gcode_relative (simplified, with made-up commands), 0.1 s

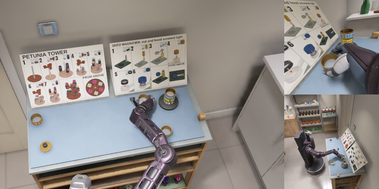R 716 -238 59, 71 31 -63, 39 -92 0, 51, tips 13 10 105, 20 73 105, 5 74 105, -8 33 51, -18 33 46. Base. Camera -326 -176 1551, 58 -3 -81, 1 -100 5

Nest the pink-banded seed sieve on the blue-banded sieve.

G91 G1 X3.1 Y-9.7 Z17.9 A0.0 B0.0 C-0.9 S36.0
M100 (little) -0.2 -0.2 -1.1
